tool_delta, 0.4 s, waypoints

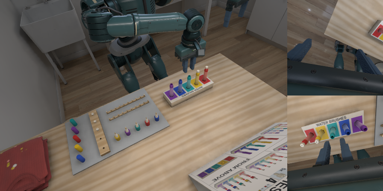R 130 474 544, 1 100 1, -91 1 -41, 24. L 373 396 767, 0 100 0, -78 0 -62, 110. Base. Camera 640, -11 75 65, 99 14 0

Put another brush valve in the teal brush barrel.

R500652525499500508500 L500500500 B500500500
